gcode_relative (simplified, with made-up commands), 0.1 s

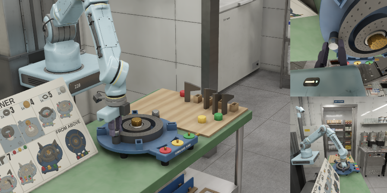R 574 -246 81, 0 0 -100, -11 99 0, 25. Base. Camera 1540 -1277 746, -59 72 -37, 78 62 -4

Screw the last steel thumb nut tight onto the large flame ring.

G91 G1 X2.1 Y-0.6 Z0.0 A0.0 B0.0 C-11.1 S0.0
